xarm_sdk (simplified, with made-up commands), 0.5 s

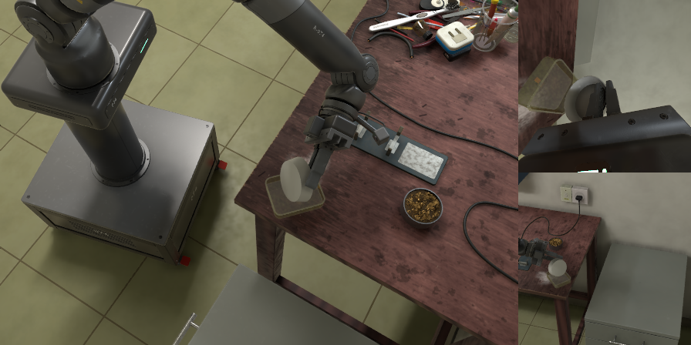R 651 -197 102, -11 -95 -29, 40 -31 86, 8. Camera 686 -593 928, -14 42 -90, 95 30 -1
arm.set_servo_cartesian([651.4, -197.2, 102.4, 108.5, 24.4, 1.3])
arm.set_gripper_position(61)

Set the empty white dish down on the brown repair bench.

arm.set_servo_cartesian([675.6, -214.7, 123.8, 116.9, 4.6, -0.5])
arm.set_gripper_position(43)
